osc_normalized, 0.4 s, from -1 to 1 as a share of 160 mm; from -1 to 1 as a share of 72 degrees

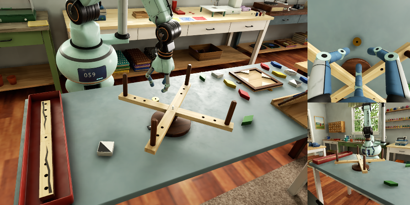R 366 251 885, -13 1 -99, 46 89 -5, 50, tips 0 -34 146, 28 17 147, -29 16 147. Base. Camera 1099 -121 1371, -74 35 -58, 39 92 6

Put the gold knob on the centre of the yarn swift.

[-0.097, -0.034, -0.170, 0.020, -0.076, 0.418, 0.30, 0.000, 0.000, 0.000, 0.000, 0.000, 0.000, 0.000, 0.000, 0.000, 0.000, 0.000, 0.000]
